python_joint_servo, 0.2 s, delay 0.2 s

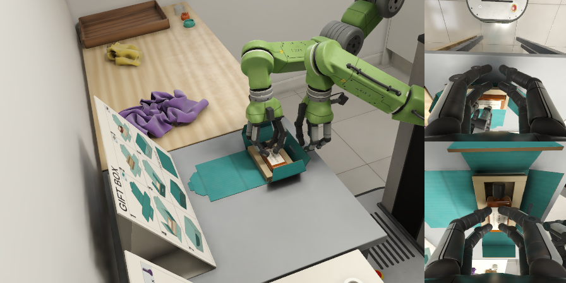R joints -16 -18 67 58 146 130 -28, 470 -33 51, 1 22 -97, -100 0 -1, 9, tips 18 -13 147, 18 12 147, -18 13 147, -18 -13 147. L joints -38 -23 47 94 113 152 64, 358 -2 51, 10 0 -99, -1 100 0, 11, tips 19 13 146, 18 -13 146, -18 -12 146, -18 13 146. Torso joints 692. Base. Camera 797 732 769, -17 -76 -63, -94 31 -12
right.servo_j([-0.274, -0.308, 1.177, 1.010, 2.543, 2.263, -0.490])
right.gripper.move(0.009)
right.move_thumb(0.018, -0.013, 0.147)
right.move_index(0.018, 0.012, 0.147)
right.move_middle(-0.018, 0.013, 0.147)
right.move_ring(-0.018, -0.013, 0.147)
left.servo_j([-0.664, -0.397, 0.824, 1.646, 1.975, 2.645, 1.113])
left.gripper.move(0.011)
left.move_thumb(0.019, 0.013, 0.146)
left.move_index(0.018, -0.013, 0.146)
left.move_middle(-0.018, -0.012, 0.146)
left.move_ring(-0.018, 0.013, 0.146)
torso.move(0.692)
base.move(0.000, 0.000, 0.000)

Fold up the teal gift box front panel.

right.servo_j([-0.269, -0.310, 1.155, 1.012, 2.567, 2.243, -0.480])
right.gripper.move(0.030)
right.move_thumb(0.019, -0.013, 0.147)
right.move_index(0.018, 0.032, 0.152)
right.move_middle(-0.018, 0.014, 0.147)
right.move_ring(-0.018, -0.014, 0.148)
left.servo_j([-0.655, -0.339, 0.752, 1.687, 2.007, 2.530, 1.168])
left.gripper.move(0.010)
left.move_thumb(0.019, 0.014, 0.146)
left.move_index(0.018, -0.013, 0.147)
left.move_middle(-0.018, -0.015, 0.147)
left.move_ring(-0.018, 0.013, 0.147)
